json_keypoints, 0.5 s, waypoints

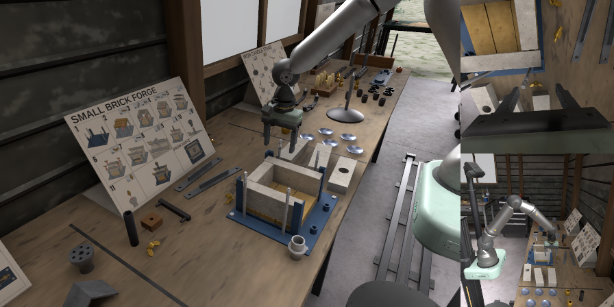R 531 96 115, 0 -1 -100, 100 -3 0, 75. Base. Camera 246 837 556, 45 -72 -52, -85 -53 0
{"arm": {"points": [531.5, 96.8, 235.1, 484.2, 97.0, 115.1, 578.8, 94.6, 115.1]}, "base": [0.0, 0.0, 0.000]}

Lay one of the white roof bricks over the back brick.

{"arm": {"points": [533.5, -52.3, 195.0, 485.9, -51.7, 75.1, 580.5, -54.0, 74.9]}}
